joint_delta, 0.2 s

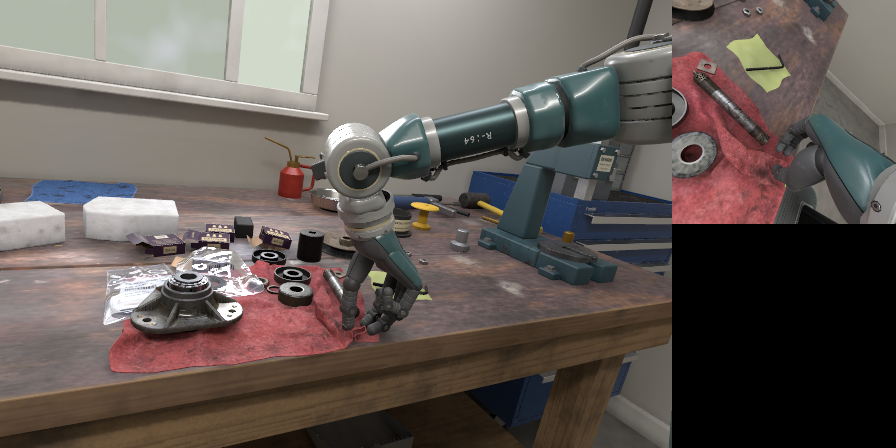R joints 95 31 -114 97 -98 90 -23, 524 -124 876, 0 23 -97, -1 -97 -23, 17, tips 15 29 124, 23 60 124, 7 62 124, -10 40 66, -21 39 59. Torso joints 689. Camera 88 181 1147, 84 -47 -26, -45 -88 15

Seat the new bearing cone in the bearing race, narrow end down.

R500516495503494496488506t501500500i501508501m500504501r500500500l501500500
